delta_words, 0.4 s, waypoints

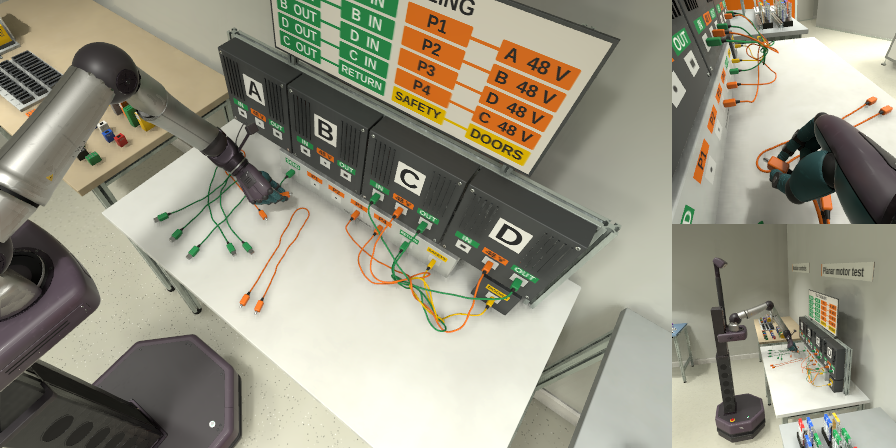R -125 886 700, 57 79 25, 40 0 -92, 3, tips 17 34 124, 16 60 125, 6 45 63, -10 43 56, -22 42 51. Base. Camera 1760, 2 83 56, 100 -3 0

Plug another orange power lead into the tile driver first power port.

R right 15 up 6 near 4 tipaway 1 ccw 18 tipright 1 close 3t500506498i501493498m500500500r500499501l500500500
